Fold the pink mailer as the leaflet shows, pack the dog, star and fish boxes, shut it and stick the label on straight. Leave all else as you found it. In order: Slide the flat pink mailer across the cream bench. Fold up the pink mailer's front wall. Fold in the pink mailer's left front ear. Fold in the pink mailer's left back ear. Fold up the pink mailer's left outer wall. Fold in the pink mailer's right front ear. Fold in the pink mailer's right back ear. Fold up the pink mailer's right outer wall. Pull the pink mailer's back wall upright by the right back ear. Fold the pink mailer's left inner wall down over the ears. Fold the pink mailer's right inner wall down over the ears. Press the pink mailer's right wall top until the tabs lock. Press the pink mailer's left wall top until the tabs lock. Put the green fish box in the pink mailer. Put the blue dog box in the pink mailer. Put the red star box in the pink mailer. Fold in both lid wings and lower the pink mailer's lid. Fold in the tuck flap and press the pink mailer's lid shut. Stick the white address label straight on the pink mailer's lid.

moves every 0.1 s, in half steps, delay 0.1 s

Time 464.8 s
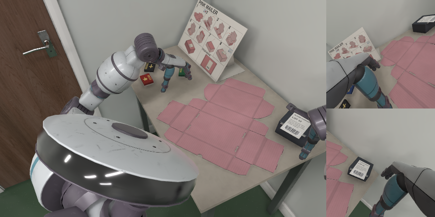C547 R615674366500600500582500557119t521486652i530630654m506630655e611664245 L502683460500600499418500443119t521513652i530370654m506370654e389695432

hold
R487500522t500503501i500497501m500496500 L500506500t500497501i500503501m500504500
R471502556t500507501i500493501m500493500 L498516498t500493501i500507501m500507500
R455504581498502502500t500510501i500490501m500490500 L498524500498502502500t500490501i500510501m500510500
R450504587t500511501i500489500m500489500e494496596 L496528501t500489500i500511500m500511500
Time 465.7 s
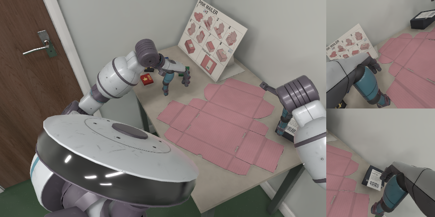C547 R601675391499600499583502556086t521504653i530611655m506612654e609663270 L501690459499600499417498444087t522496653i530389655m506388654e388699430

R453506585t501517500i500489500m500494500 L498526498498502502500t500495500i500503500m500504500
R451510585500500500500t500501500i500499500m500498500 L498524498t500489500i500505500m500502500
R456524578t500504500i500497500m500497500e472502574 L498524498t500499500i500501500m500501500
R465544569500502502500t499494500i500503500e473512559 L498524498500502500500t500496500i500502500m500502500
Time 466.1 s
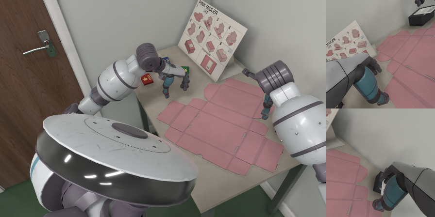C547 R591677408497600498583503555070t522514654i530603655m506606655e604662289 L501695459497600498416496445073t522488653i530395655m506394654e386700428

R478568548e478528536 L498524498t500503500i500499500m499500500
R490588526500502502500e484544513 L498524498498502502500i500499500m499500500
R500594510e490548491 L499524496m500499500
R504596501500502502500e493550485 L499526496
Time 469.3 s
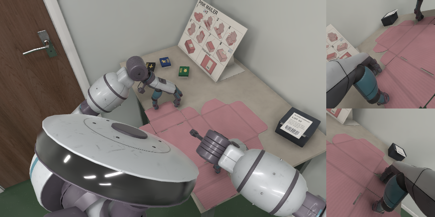C547 R546710371498600499585502553077t521510654i529607655m506606655e607665277 L488711453496600499402496480076t522490653i530394654m506394654e373708414

R464504476495488505500m500496500e508462501 L465500485498498502500i499502500m501502500
R484480488495492507500i500496501e508458497 L484476490
R502456498e508430497 L502452500m500501500
R509458503i500499500m500502500e506434497 L507456503i500499500m499499500
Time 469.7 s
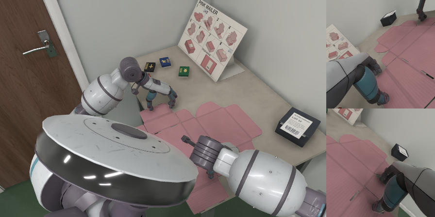C547 R540708367497600498581504558074t521510654i530604655m506603655e609655279 L483708450496600499402496479074t522490653i529396654m506395654e370710410

Ri500502500m500503500e502468498 L502482502
Li501498500m500499500
Ri500502500
R500500500
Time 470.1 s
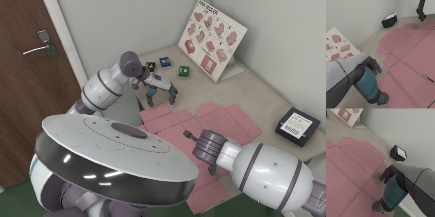C547 R541704367495600497581506558075t521510654i530605655m506605655e610646278 L483704451495600499402495479075t522490653i530395654m506394654e371706414

R500490500e496532499 L500492500e490482504
R500476500502500498500e491558493 L500476500e483456505
R500462500e483562493 L502460500502500500500e479434508
R500450500e479550493 L500448500e481428507
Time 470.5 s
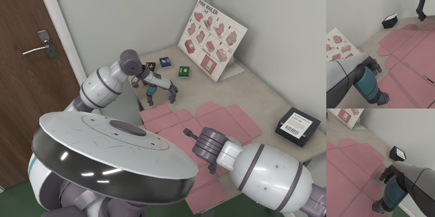C547 R541700367496600497581505558076t521510654i530606655m506606655e609652278 L483701451495600499402495479075t522490653i530394654m506394654e370702414

R500442500e475542498 L500442500e484426511
R500448500e477526498 L500448500e487434508
R500458500e479512497 L500458500e490444504
R500462500e479508497 L500458500e492448501
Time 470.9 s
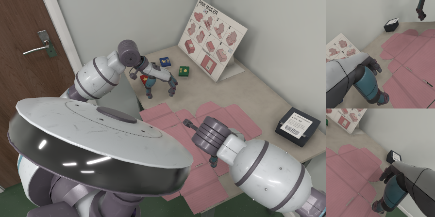C547 R541689367496600497581505558076t521510654i530606655m506606655e604660277 L483690451495600499402495479076t522490653i530394654m506394654e366687417

R500458500e478508500 L500454500e492446503
R498458500e480500499 L500458500e492446503
R500458500e486486498 L500458500e492446501
R500460500e489472496 L500460500e490446502
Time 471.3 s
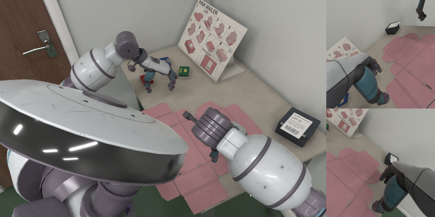C547 R541680367496600497581505558076t521510654i530606655m506606655e600661276 L483680451495600499402495479076t522490653i530394654m506394654e365676417

R500470500e492468491 L500470500e489450498
R500486500e494478491 L500486500e491464497
R500498500 L500498500e493484497
hold
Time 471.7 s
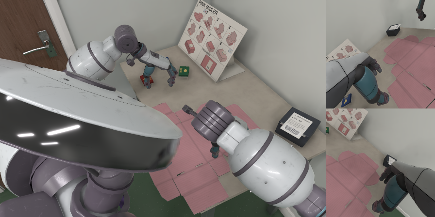C547 R541675367496600497581505558076t521510654i530606655m506606655e598655275 L483675451495600499402495479076t522490653i530394654m506394654e363666417

hold
hold
hold
B497502500
B491506501
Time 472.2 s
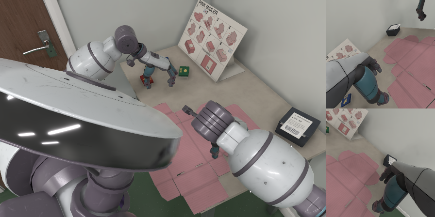C547 R541675367496600497581505558076t521510654i530606655m506606655e598655275 L483676451495600499402495479076t522490653i530394654m506394654e363666417

B481511503
B471517504
R492496499500500500500 B461523505
B454528506
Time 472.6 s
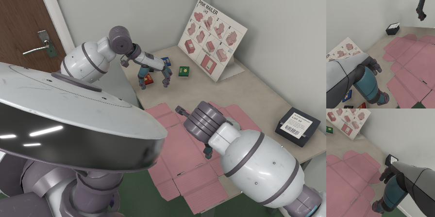C547 R534676367496600497581505559076t521510654i530606655m506606655e590655275 L475676451494600499402494479076t522490653i530394654m506394654e354665416

B448531507
B444533508
B441535508
B440536508
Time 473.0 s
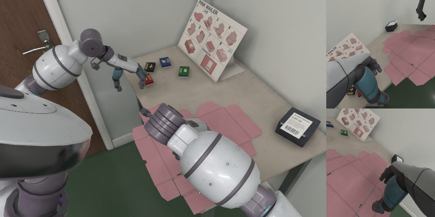C547 R507675367495600497580506560076t521510654i530606655m506606655e566656276 L447676449495600499403495477076t522490653i530394654m506394654e327666412

B441536508
B443534508
B447531507
B453528506
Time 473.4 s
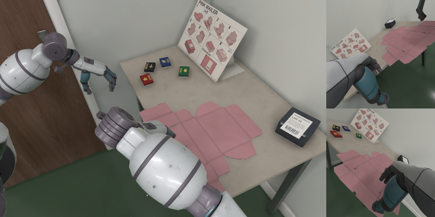C547 R476675367496600497578505562076t521510654i530606655m506606655e537656277 L414676447495600499403495475076t522490653i530394654m506394654e295666407

B460524506
B469519505
B478513503
B488508501
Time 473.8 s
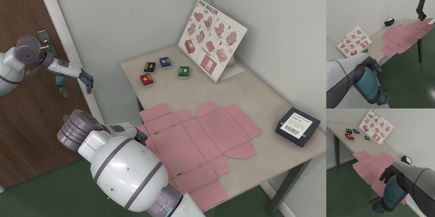C547 R454675365496600497577505563076t521510654i530606655m506606655e517656277 L391675445495600499404495473076t522490653i530394654m506394654e273666403

hold
hold
hold
hold
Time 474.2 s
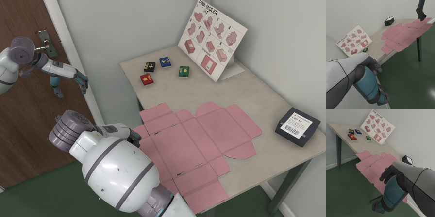C547 R451675365496600497577505563076t521510654i530606655m506606655e514655277 L387676445495600499404495473076t522490653i530394654m506394654e269666403

hold
R530508509503486504500m500498500e527466453 L533512480t500499500i500502500m500501500
R564518520505470505500t500503500i500497500m500495500e542452410 L573524462t500495500i500506500m500505500
R587520522506464509500t500507500i500493500m500492500e539466390 L595530452t500492500i500509500m500508500
